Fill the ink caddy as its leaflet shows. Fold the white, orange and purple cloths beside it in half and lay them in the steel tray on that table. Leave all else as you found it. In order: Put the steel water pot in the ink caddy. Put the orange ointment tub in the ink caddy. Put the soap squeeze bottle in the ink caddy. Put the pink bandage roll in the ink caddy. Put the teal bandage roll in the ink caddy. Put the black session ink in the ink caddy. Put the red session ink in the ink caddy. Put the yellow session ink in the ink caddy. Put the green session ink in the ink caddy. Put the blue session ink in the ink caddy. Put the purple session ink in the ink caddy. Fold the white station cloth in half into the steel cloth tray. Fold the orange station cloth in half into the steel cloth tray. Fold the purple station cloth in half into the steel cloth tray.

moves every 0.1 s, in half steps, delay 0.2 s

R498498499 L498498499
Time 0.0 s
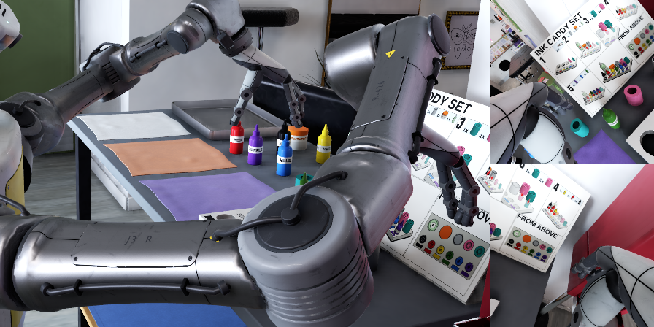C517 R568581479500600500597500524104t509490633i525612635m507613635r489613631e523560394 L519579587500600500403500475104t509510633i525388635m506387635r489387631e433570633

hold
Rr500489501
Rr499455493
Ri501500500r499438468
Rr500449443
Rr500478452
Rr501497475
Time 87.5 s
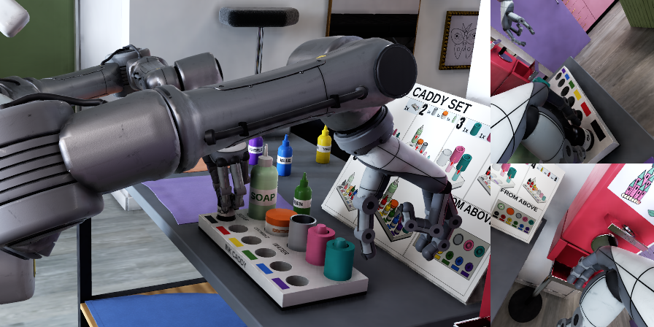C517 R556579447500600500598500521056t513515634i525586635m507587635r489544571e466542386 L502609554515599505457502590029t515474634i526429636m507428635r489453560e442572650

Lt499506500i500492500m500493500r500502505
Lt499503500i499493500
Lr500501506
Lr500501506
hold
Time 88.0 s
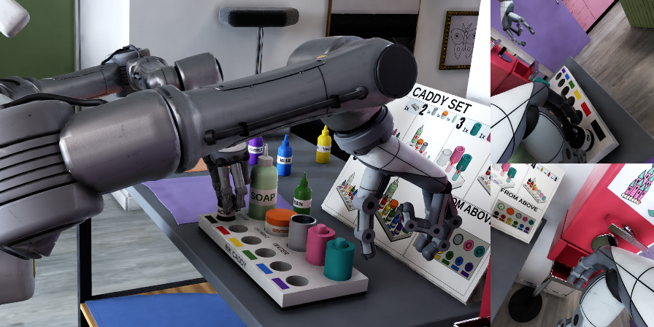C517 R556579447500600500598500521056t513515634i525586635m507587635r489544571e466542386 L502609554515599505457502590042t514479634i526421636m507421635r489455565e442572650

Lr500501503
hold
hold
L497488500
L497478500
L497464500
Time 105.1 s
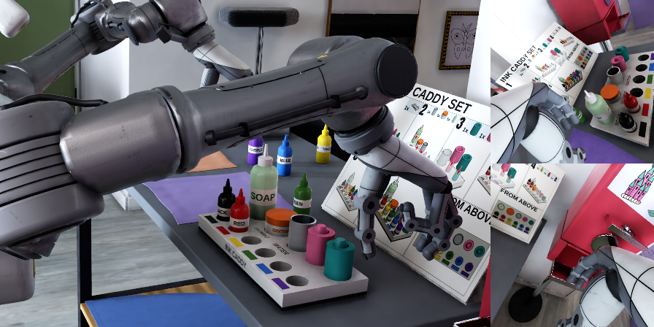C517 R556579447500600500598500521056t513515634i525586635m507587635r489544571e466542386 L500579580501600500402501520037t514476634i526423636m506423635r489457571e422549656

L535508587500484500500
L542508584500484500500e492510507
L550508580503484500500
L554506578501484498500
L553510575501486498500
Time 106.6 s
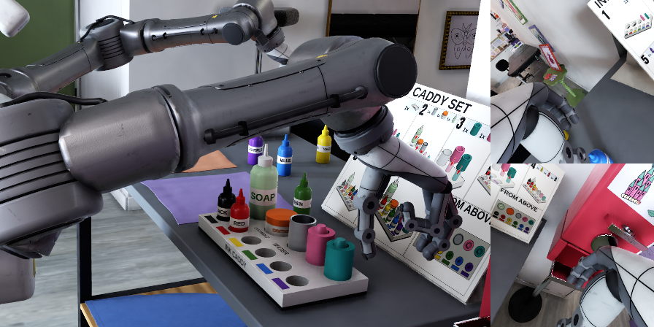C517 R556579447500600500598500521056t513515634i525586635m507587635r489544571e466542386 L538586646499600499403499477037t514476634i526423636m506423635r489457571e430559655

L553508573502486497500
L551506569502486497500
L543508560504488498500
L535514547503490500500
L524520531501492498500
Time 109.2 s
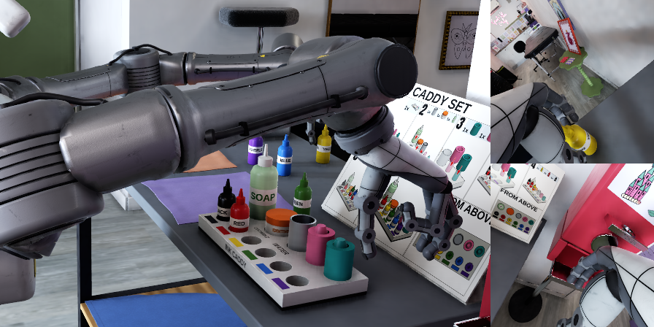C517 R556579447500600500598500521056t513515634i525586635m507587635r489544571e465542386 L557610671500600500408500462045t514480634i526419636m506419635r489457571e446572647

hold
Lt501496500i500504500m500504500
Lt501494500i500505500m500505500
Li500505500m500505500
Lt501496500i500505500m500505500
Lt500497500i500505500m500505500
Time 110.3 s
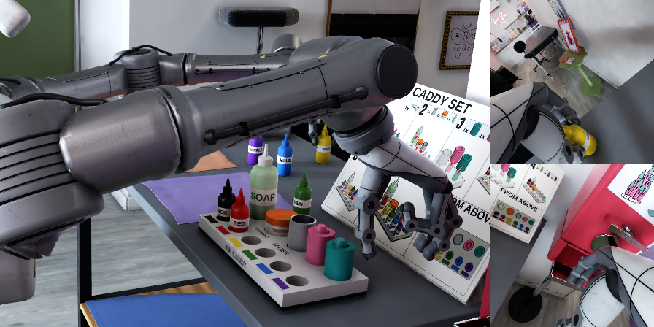C517 R556579447500600500598500521056t513515634i525586635m507587635r489544571e465542386 L557610671500600500408500462028t515474634i526430636m506429636r489457571e446572647

Lt501484496i499506498m500507498
Lt501486496r500500497
Lt501485496i499508498m500508497r500500497
Lt501485496r500500497
Lt501485496r500500497
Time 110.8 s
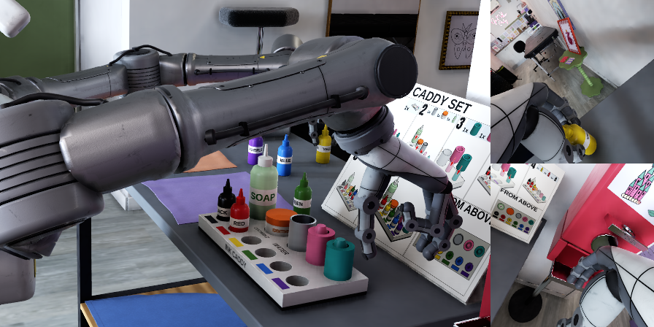C517 R556579447500600500598500521056t513515634i525586635m507587635r489544571e465542386 L557611671500600500408500462026t515471634i526430635m507429635r489457567e446572647

Lt501485496m500509497r500499497
Lt501484496r500499497
L497494500t501484496i498509498r500499497
L497484500t501483496r500499498
L497470500t501483496r500499499
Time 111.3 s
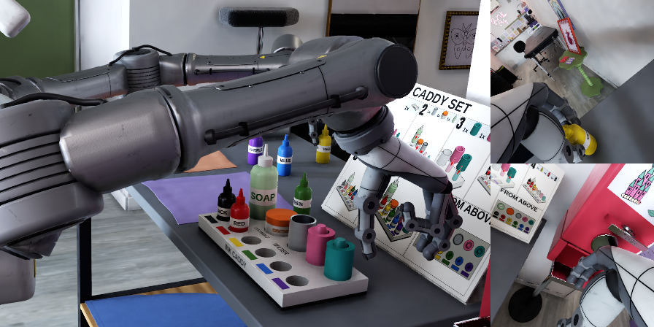C517 R556579447500600500598500521056t513515634i525586635m507587635r489544571e465542386 L557610671500600500408500462026t515471634i526430635m507429635r489456562e446572647

L496456499t501483496r500498499
L492444494t501483495
L484432488t501483495
L472426477t501483495e482460507
L461422465t501483496e469458514
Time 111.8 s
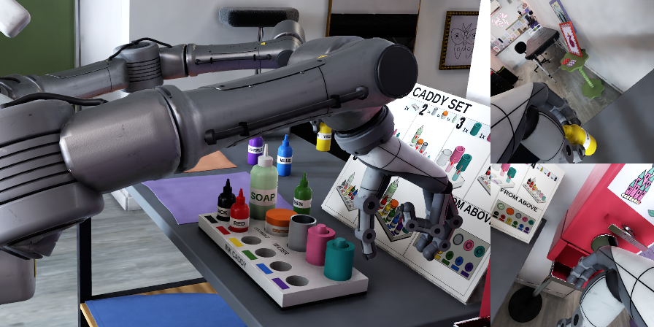C517 R556579447500600500598500521056t513515634i525586635m507587635r489544571e465542386 L556599670500600500408500462026t515471634i526430636m507429635r489453560e446567646

L451426455500502500500t501483496e460462520
L445432446500504500500t501483496e457466520
L443450437499506502500t501483495
L440470427499510502500t501483495
L439484421499514502500t501483495
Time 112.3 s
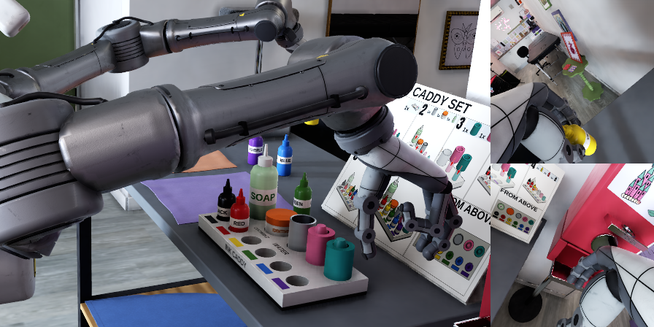C517 R556579447500600500598500521056t513515634i525586635m507587635r489544571e465542386 L545583660501600501407501463026t515471634i526430636m507429635r489453560e437558651

L439494421499514502500t501483495
L439498419498514503500t501483496
L439498419496516502500t501483496e464492515
L439498419497516500500t501483496e466490512
L439498419499516502500t501483495e473492510
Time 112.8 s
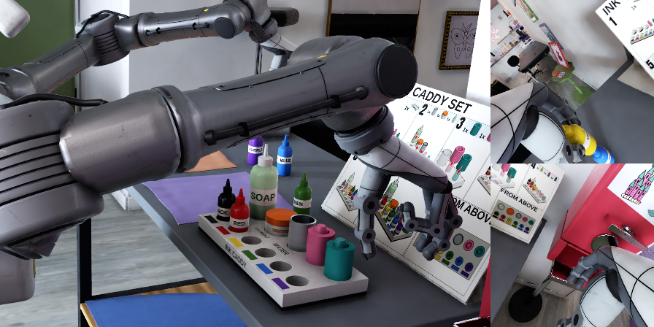C517 R556579447500600500598500521056t513515634i525586635m507587635r489544571e466542386 L529580637501600501403501475026t515471634i526430636m507429635r489453560e422555658

L440500417498516503500t501483495e477494508
L441498418498516503500t501483495
L439498419499516502500t501483495
L439498419499516502500t501483496
L439498419497514500500t501483496
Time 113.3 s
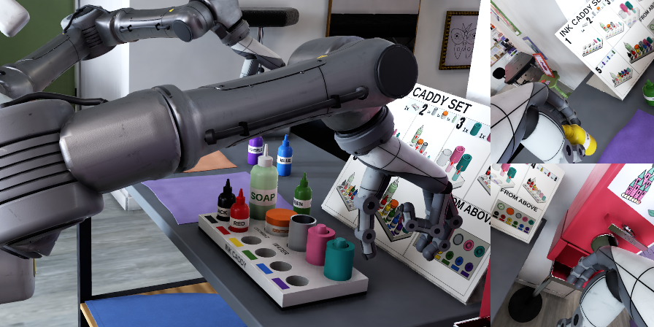C517 R556579447500600500598500521056t513515634i525586635m507587635r489544571e466542386 L516580618501600501401501487026t515471634i526430636m507429635r489453560e417553660

L440498417497514500500t501483496
L441498418499516502500t501483495
L443500417498516503500t501483495e504480491
L448498413498516503500t501483495
L456498409499514502500t501483495
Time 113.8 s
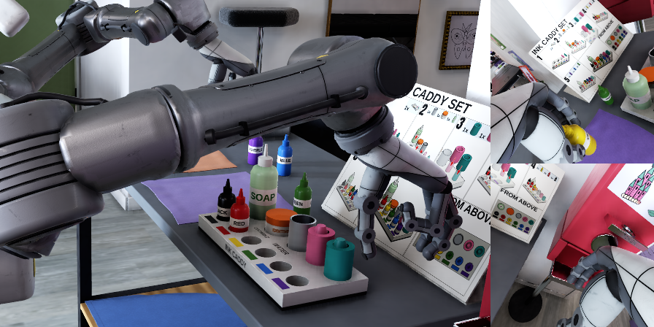C517 R556579447500600500598500521056t513515634i525586635m507587635r489544571e466542386 L501580597501600501400501500026t515471634i526430636m507429635r489453560e414551660

L470500404499514502500t501483495
L485502401497512500500t501483496
L504502402498510499500t501483496
L520502404500508500500t501483496
L533502407500506500500t501483495i499508497
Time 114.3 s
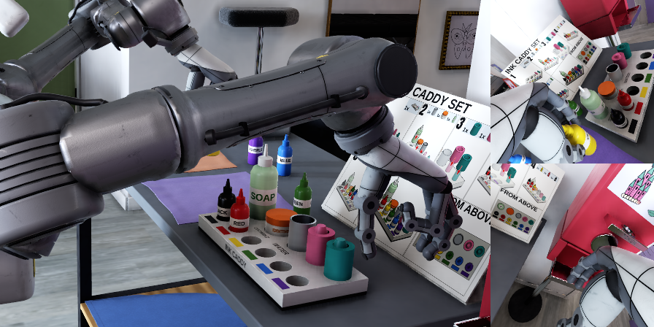C517 R556579447500600500598500521056t513515634i525586635m507587635r489544571e466542386 L493580572501600500401501512026t515471634i526430636m507429635r489453560e423546654

L540502410498504499500t501483495
L544504415498504499500t501483495
L547502415t501483496
L547504415500502497500t501483496e567494428
L547506415498502496500t501483496e561496426
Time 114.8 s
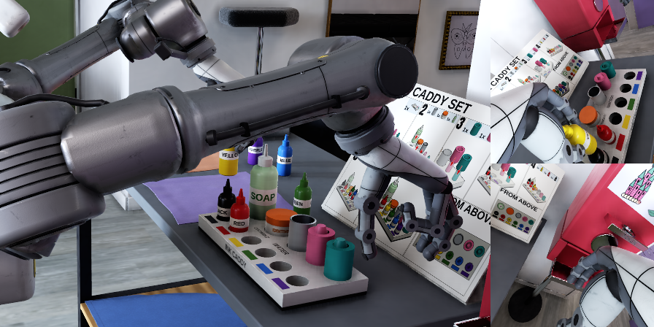C517 R556579447500600500598500521056t513515634i525586635m507587635r489544571e466542386 L504581549500600501401500516026t515471634i526430635m507429635r489453560e445543638

L540522430t501483495
L527546455500502497500t501483495
L513562480t501483495
L502564494t501483495
L497554500t501483496
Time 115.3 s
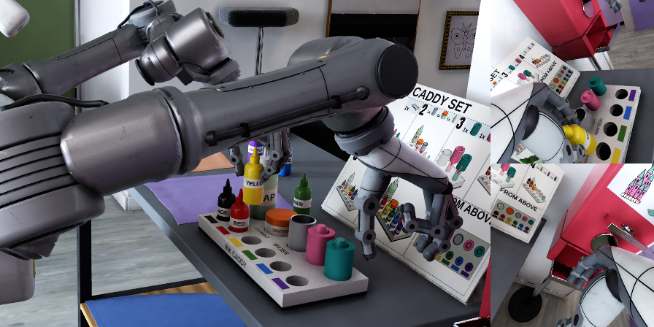C517 R556579447500600500598500521056t513515634i525586635m507587635r489544571e466542386 L514590531501600501402501518026t515471634i526430635m507429635r489453560e461546621

L496544502498500499500t501483496
L496532502t501483496
L499520502t501483495
L499512502t501483495
Lt501483495
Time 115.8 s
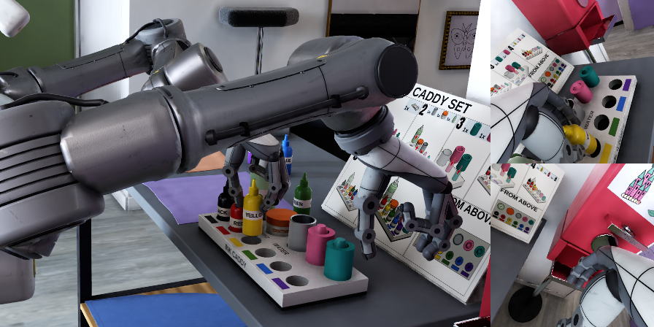C517 R556579447500600500598500521056t513515634i525586635m507587635r489544571e466542386 L514601531501600500402501518026t515471634i526430635m507429635r489453560e463553622

Lt501483495
Lt501483495
Lt501483495
L497498500t501483496
L497502500t501483496
L496508502t501483496i499508498
L496514502t501483495
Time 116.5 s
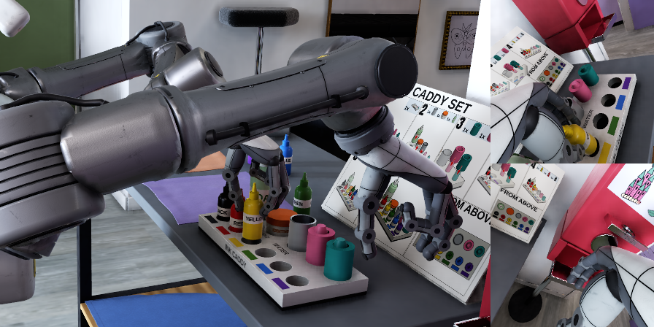C517 R556579447500600500598500521056t513515634i525586635m507587635r489544571e466542386 L514602531502600500402502518026t515471634i526430635m507429635r489453560e464554622

L499516502t501483495
L497518500t501483495
L497518500t501483496m499509497
L497514500t501483496
L497510500t501483496
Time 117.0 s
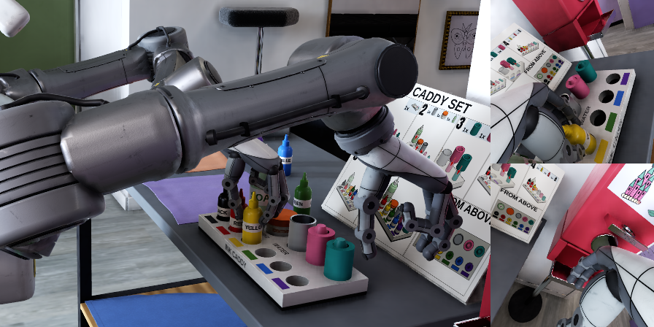C517 R556579447500600500598500521056t513515634i525586635m507587635r489544571e466542386 L514606531501600500402501518026t515471634i526430635m507429635r489453560e464557623

L497506500t501483495
L497504500t501483495
Lt501483495
Lt501483496
Lt501483496
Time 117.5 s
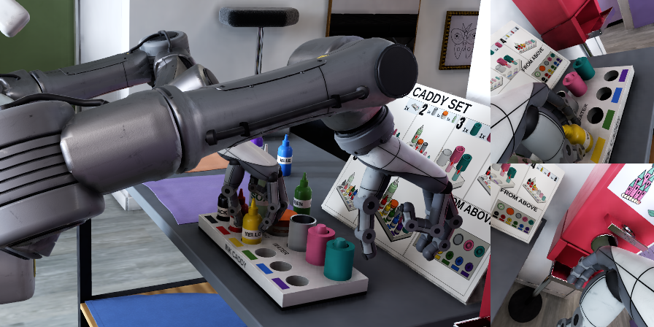C517 R556579447500600500598500521056t513515634i525586635m507587635r489544571e466542386 L514608531502600500402501518025t515471634i526430635m506429635r489453560e465559623

Lt501483496
Lt501491498i499504499m500504499
Lt500500499i500500501m500501500
Lt500501500i500499500m500499500
hold
Lt500500499i500499499m500499499
Lt500501500i500499500m500499500
Lt499504500i500495500m500495500r500500501
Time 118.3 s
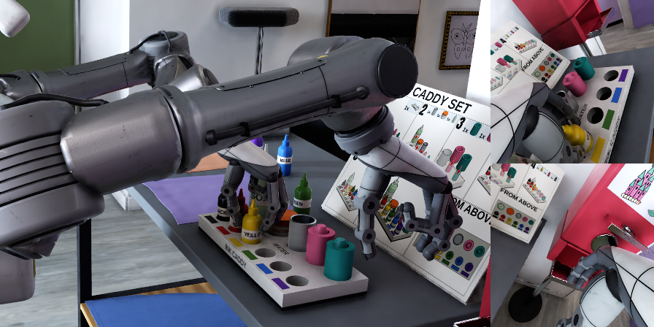C517 R556579447500600500598500521056t513515634i525586635m507587635r489544571e466542386 L514608531502600500402501518029t515473634i526429636m506427636r489453560e465559623

Lt499505500i500493500m500494500r500502505
Lt500503500r500501505
Li499498500r500501506
Lr500501505
Lr500502505
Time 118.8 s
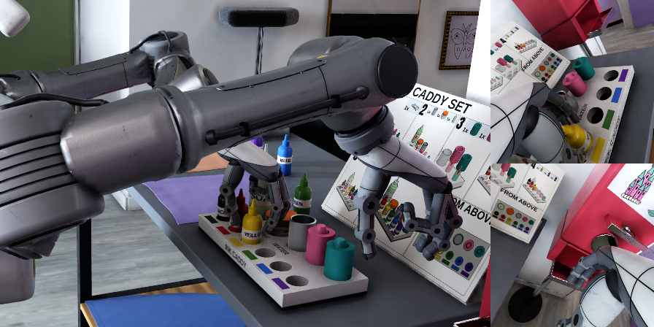C517 R556579447500600500598500521056t513515634i525586635m507587635r489544571e466542386 L514608531502600500402501518040t514478634i526421635m506421635r489454565e465559623

hold
hold
L497490500r500500501
L497480500
L497466500e493474500
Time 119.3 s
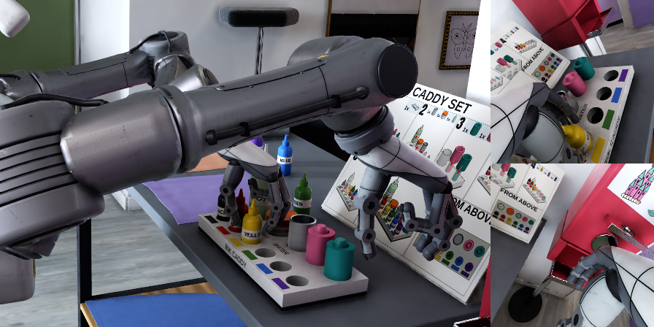C517 R556579447500600500598500521056t513515634i525586635m507587635r489544571e466542386 L514608531502600500402501518040t514478634i525422635m506421635r489457571e465558623

L499454502e491468498
L500438503e490462497
L508430506500502500500e487458498
L527432518500508500500
L548440529499514502500
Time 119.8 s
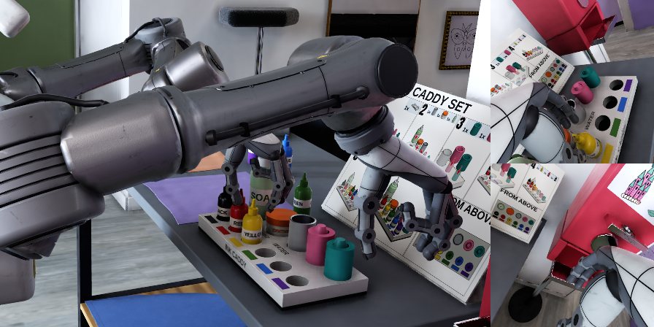C517 R556579447500600500598500521056t513515634i525586635m507587635r489544571e466542386 L515595532502600500402501518040t514478634i525422635m506421635r489456571e462550622

L565452539499516502500
L571460546500518500500
L567468553500522500500
L559476565500524500500
L548486576498528499500
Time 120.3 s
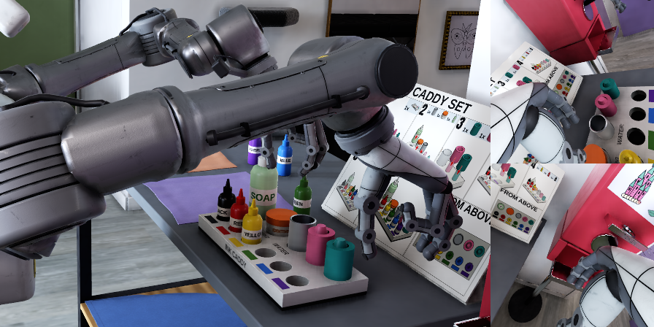C517 R556579447500600500598500521056t513515634i525586635m507587635r489544571e466542386 L531584542500600500406500533040t514478634i525422635m506421635r489456571e460549625

L536494585498530499500
L525502589500532497500
L518510589501532498500
L504518581500526500500
L490528570500520500500e475526536
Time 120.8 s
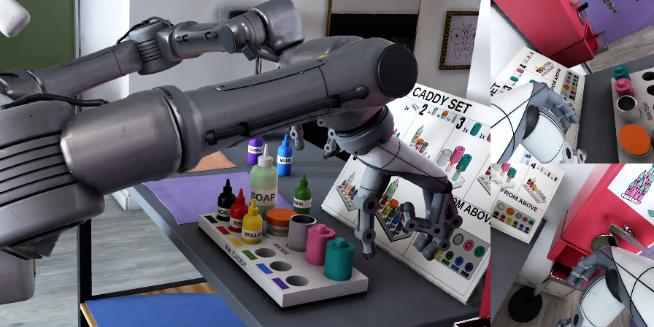C517 R556579447500600500598500521056t513515634i525586635m507587635r489544571e466542386 L541583563500600500418500558040t514478634i525422635m506421635r489456571e456556634

L482534557500514500500e477528533
L483536540500510500500e484526525
L489536522500506500500
L494534508
L496526502
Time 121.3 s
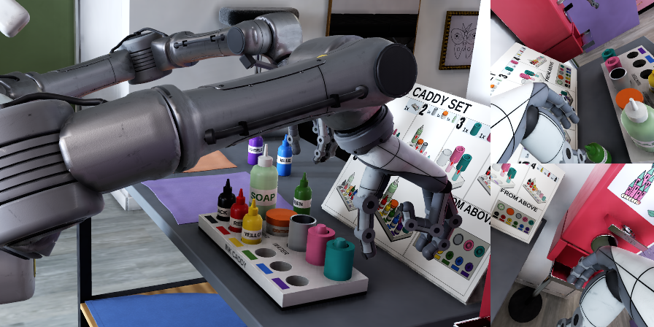C517 R556579447500600500598500521056t513515634i525586635m507587635r489544571e466542386 L538592576500600499426500567040t514478634i525422635m506421635r489456571e450563642

L497514500
L497504500
L497500500
hold
hold
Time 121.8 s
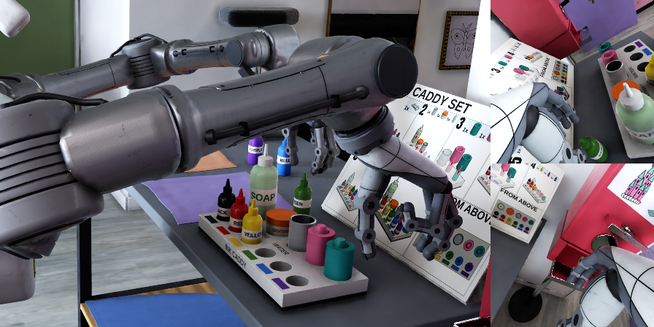C517 R556579447500600500598500521056t513515634i525586635m507587635r489544571e466542386 L538596576500600500426500567040t514478634i525422635m506421635r489456571e450565643

L497506500t500502500i500497500m500497500
L498514503
L498526503
L498534503t500501500i500499500
L496538502
L496536502
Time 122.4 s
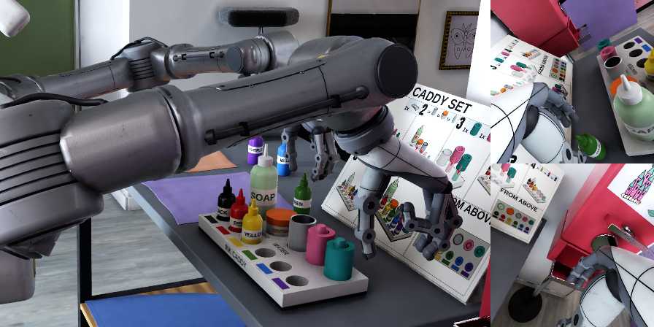C517 R556579447500600500598500521056t513515634i525586635m507587635r489544571e466542386 L538601576500600500426500567045t514480634i525419635m506418635r489456571e450569643

L497534500
L497530500
L497522500
L499512502
L499504502
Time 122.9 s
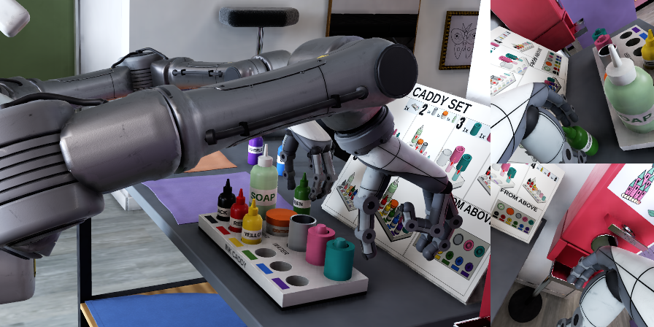C517 R556579447500600500598500521056t513515634i525586635m507587635r489544571e466542386 L538610576500600500426500567045t514480634i525419635m506418635r489456571e449574644

hold
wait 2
Lt500497500i500504500m500504500
Lt501495500i500505500m500505500
Li500505500m500505500
Lt501496500i500505500m500505500
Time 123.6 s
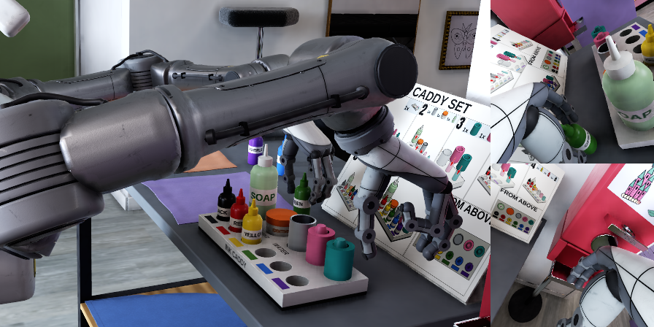C517 R556579447500600500598500521056t513515634i525586635m507587635r489544571e466542386 L538611577500600500426500567044t514479634i525420635m506419635r489456571e449574644

Li500505500m500505500
Lt500497500i500505500m500505500
Lt500497500i500505500m500505500
Lt500500501i500501500m500505500
Lt500498499i500502499m500501499
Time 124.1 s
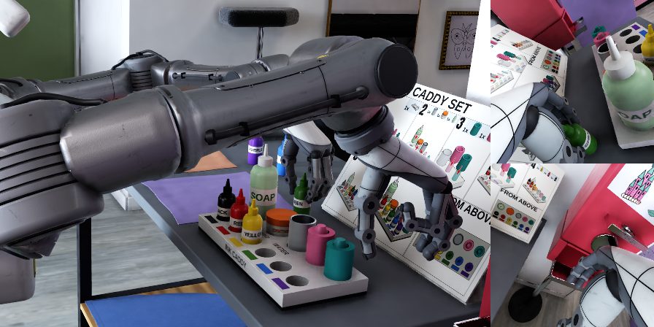C517 R556579447500600500598500521056t513515634i525586635m507587635r489544571e466542386 L538610577500600500426500567029t515473634i526428636m506428636r489456571e449574644

Lt501490498i499504499m500503498r500500498
Lt501486497i499506499m500504498r500500497
Lt501488497m500505498r500500497
Lt501488497i499507498m500506498r500500497
Lt501489497i499508498r500500497
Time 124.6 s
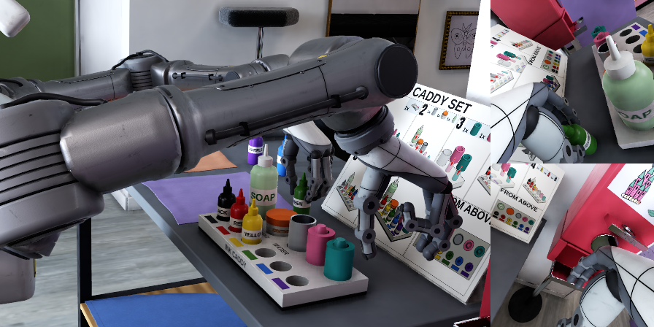C517 R556579447500600500598500521056t513515634i525586635m507587635r489544571e466542386 L538611577500600500426500567027t515472634i525429636m506429635r489456570e449574644

Lt501488498m500507498r500500497
Lt501488497r500500497
Lt501487497r500499497
L497494500t501486497r500499497
L497484500t501486497
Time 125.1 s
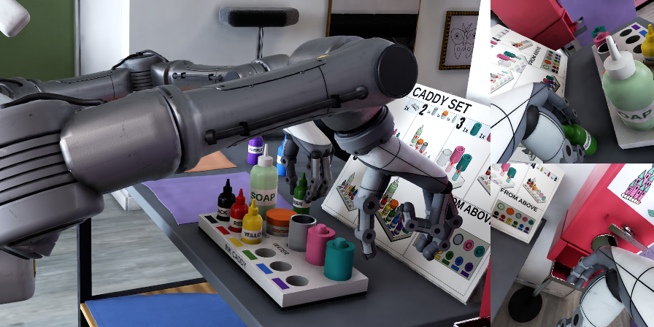C517 R556579447500600500598500521056t513515634i525586635m507587635r489544571e466542386 L538610577500600500426500567026t515472634i526430636m507430635r489456564e449574644

L497472500t501486497r500499498
L497458500t501486497
L497444500t501486497r500499499
L496430499t501486497r500499499e503456490
L500422490500498500500t501486497
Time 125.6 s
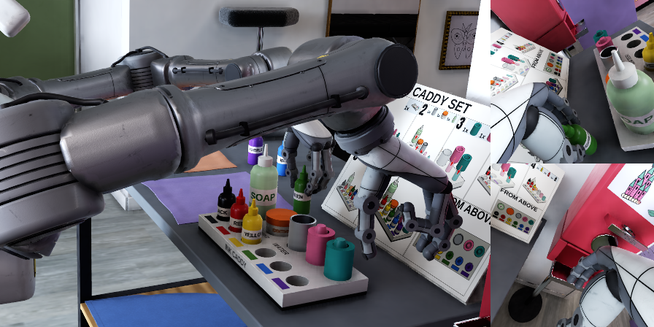C517 R556579447500600500598500521056t513515634i525586635m507587635r489544571e466542386 L538606577500600500426500567026t515472634i526430636m507430635r489455561e450572644

L506418472500494500500t501486497
L514432448500490500500t501486497
L523454427501486498500t501486497
L527476415501482498500t501485496i499508498
L524484408500482500500t501484496
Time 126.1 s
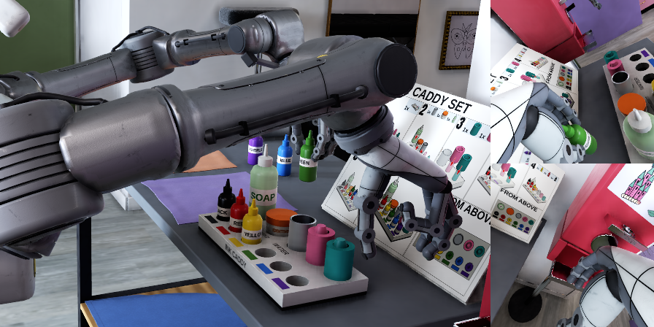C517 R556579447500600500598500521056t513515634i525586635m507587635r489544571e466542386 L540587571500600499424500564026t515472634i526430636m507430635r489454560e453560638

L512488408500480500500t501483495i499509497m500508497e536474439
L493490410498480499500t501483495e527472448
L471490413500480497500t501483495
L449492421500480497500t501483495
L434496428498482499500t501483496
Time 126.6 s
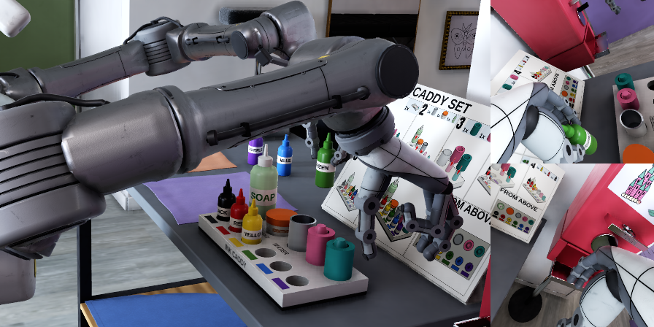C517 R556579447500600500598500521056t513515634i525586635m507587635r489544571e466542386 L545583548499600500414499551025t515471634i526430635m507430635r489454560e463553623

L429496431497482500500t501483496
L428498433497482500500t501483496
L428500433498484499500t501483495
L438518446498486499500t501483495
L459544464499492502500t501483495e512506481
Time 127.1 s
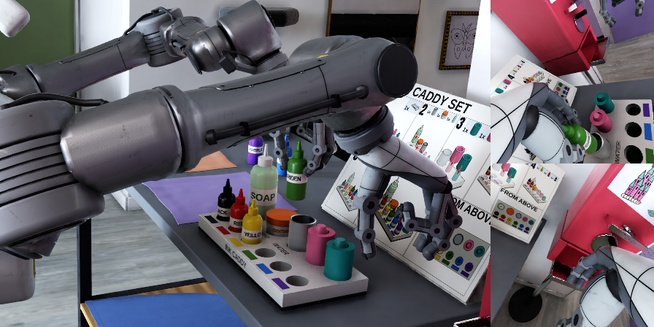C517 R556579447500600500598500521056t513515634i525586635m507587635r489544571e466542386 L528582527501600498406501534025t515472634i526430635m507430635r489454560e464545615

L479560484499496502500t501483496
L491562496t501483496
L496554499t501483496
L497542500t501483495
L497530500t501483495
